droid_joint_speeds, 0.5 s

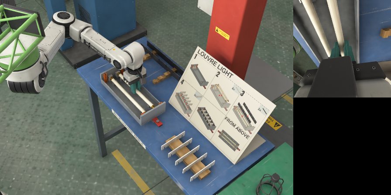R joints -17 86 100 126 99 83 11, 676 -274 857, -1 -2 -100, 85 -52 0, 15. Torso joints 356. Base. Camera -341 -747 2061, 61 25 -75, 37 -93 -1

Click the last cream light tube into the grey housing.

[0.03, -0.04, 0.09, -0.03, 0.09, -0.01, -0.02, 1.00, -0.001, 0.000, 0.000, 0.000]
